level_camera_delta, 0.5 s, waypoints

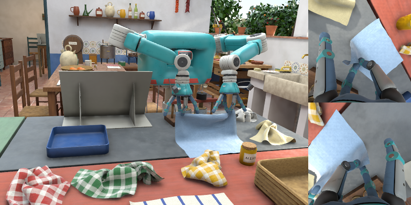R 131 333 1070, 4 99 -13, -35 13 93, 0, tips 0 -7 124, 76 0 122, 0 5 127, -75 0 122. L 348 330 1118, 4 97 -23, 35 -23 -91, 0, tips 0 4 125, 85 0 118, 0 -6 123, -83 0 119. Base. Camera 452, 1 26 96, 100 -4 0

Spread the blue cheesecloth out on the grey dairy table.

R489542543507500502500t500532473i500500500m500455453r500500500 L489544543511500502501t500467471i501500500m500538462r499500498 B500500500
